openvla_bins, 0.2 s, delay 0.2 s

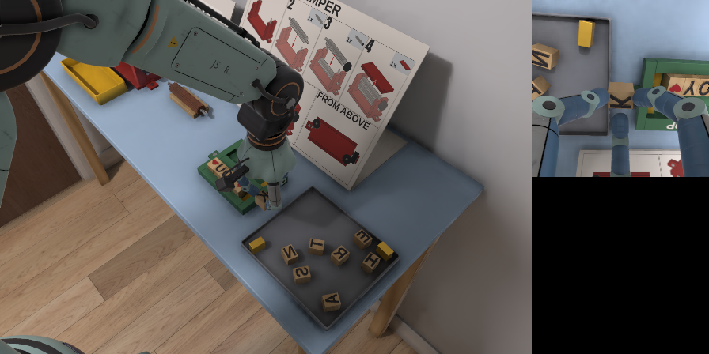R 2 29 757, 0 60 80, -27 -77 58, 24, tips 0 -21 146, 18 12 146, -15 9 144. Base. Camera 687, -3 -62 -79

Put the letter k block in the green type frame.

118 111 141 133 165 179 17 128 128 128 128 128 128 128 128 128 128 128 128
